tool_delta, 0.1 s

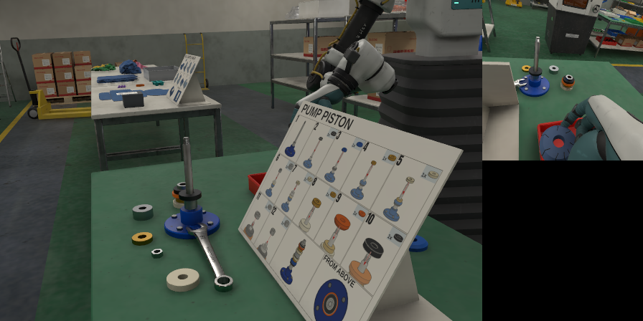R 147 251 971, -10 92 -38, -97 0 26, 31, tips 16 15 124, 15 78 125, 7 45 63, -10 43 56, -22 42 51. Base. Camera 1209, -1 29 96, 100 4 0

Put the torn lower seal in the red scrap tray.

R460536518495496514485t501526494i503473494m500500500r500500500l501500500 B500500500
